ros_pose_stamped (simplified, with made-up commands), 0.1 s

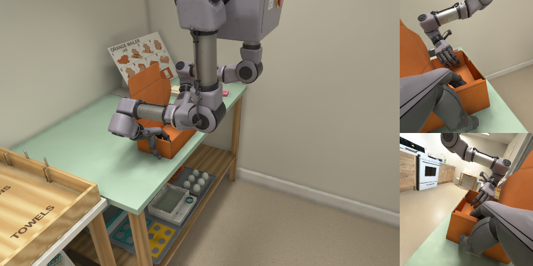R 256 -112 775, -34 19 -92, 3 98 20, 10, tips 17 40 121, 22 64 125, 5 65 125, -13 66 121, -32 68 109. L 255 113 762, -34 -12 -93, -6 99 -11, 56, tips 15 -11 124, 24 -82 125, 5 -82 125, -14 -82 122, -35 -82 109. Base. Camera -287 881 1430, 37 -76 -53, -90 -44 -1
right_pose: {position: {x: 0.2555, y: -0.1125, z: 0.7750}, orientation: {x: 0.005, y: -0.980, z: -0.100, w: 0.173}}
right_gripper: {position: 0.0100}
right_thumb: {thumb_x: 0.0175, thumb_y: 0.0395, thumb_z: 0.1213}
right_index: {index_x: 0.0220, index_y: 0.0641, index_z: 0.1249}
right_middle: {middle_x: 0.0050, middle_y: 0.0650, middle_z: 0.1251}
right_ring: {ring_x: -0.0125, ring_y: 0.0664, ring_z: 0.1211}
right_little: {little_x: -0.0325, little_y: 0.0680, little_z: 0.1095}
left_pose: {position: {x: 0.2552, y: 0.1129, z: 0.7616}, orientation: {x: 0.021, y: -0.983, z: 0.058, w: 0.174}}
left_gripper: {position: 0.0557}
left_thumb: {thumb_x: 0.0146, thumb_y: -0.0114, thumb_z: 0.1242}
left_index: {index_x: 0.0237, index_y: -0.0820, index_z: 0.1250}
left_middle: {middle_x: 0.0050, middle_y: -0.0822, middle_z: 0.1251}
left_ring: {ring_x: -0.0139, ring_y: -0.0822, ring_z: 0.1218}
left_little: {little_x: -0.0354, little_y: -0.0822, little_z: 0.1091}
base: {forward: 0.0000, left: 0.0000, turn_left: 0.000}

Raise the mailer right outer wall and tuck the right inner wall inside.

right_pose: {position: {x: 0.2565, y: -0.1126, z: 0.7665}, orientation: {x: -0.008, y: -0.979, z: -0.105, w: 0.174}}
right_gripper: {position: 0.0002}
right_thumb: {thumb_x: 0.0181, thumb_y: 0.0593, thumb_z: 0.1127}
right_index: {index_x: 0.0211, index_y: 0.0510, index_z: 0.1208}
right_middle: {middle_x: 0.0050, middle_y: 0.0576, middle_z: 0.1226}
right_ring: {ring_x: -0.0126, ring_y: 0.0647, ring_z: 0.1209}
right_little: {little_x: -0.0328, little_y: 0.0668, little_z: 0.1095}
left_pose: {position: {x: 0.2541, y: 0.1135, z: 0.7603}, orientation: {x: 0.023, y: -0.982, z: 0.060, w: 0.177}}
left_gripper: {position: 0.0553}
left_thumb: {thumb_x: 0.0149, thumb_y: -0.0117, thumb_z: 0.1242}
left_index: {index_x: 0.0237, index_y: -0.0813, index_z: 0.1250}
left_middle: {middle_x: 0.0050, middle_y: -0.0823, middle_z: 0.1250}
left_ring: {ring_x: -0.0137, ring_y: -0.0821, ring_z: 0.1216}
left_little: {little_x: -0.0360, little_y: -0.0822, little_z: 0.1091}
base: {forward: 0.0000, left: 0.0001, turn_left: 0.000}
